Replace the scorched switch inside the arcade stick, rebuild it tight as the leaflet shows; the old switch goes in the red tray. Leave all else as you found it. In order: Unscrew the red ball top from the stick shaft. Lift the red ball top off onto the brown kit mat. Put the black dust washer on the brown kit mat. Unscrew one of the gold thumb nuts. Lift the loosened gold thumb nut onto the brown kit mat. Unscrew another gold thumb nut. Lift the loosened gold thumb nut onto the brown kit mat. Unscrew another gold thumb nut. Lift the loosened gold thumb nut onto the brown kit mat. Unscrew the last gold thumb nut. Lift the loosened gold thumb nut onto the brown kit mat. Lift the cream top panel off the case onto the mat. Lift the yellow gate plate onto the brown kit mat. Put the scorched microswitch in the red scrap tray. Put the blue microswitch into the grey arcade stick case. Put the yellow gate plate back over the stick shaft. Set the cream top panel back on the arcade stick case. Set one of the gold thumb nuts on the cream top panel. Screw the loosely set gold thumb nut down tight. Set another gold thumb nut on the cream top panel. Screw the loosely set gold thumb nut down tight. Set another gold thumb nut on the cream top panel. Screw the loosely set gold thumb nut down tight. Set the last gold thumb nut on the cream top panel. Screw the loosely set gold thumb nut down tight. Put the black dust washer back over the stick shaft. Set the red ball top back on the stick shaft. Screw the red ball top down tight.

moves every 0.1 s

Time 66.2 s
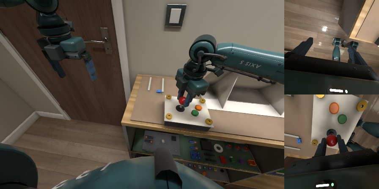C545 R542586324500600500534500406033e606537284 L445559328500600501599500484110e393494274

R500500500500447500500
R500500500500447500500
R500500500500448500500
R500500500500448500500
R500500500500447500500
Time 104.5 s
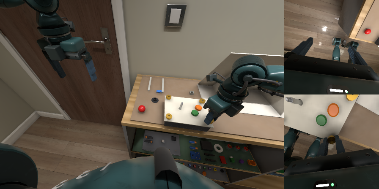C545 R566592306500600500589500545023e626539261 L445559328500600501599500484110e393494274

R498477501500501500500
R489472503500504500500e493485510
R476474506500508500500e486483520
R461484510500513499500
R450494512500517500500
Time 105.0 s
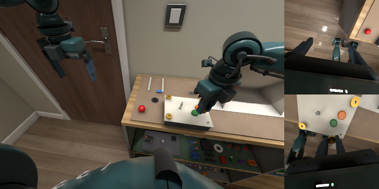C545 R552580310501600500595499530023e620532270 L445559328500600501599500484110e393494274

R445499513500519500500
R443501513500519500500
R443501513501519500500
R445502513501519501500e454492528
R452508511501516501500e458497522
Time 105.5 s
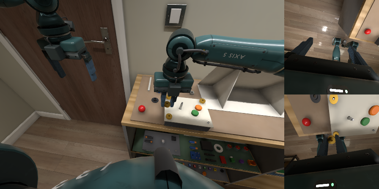C545 R521581316500600500600500495023e595529290 L445559328500600501599500484110e393494274

R461515509501513501500
R478524506500508501500
R493529502
R500532500
R501532500
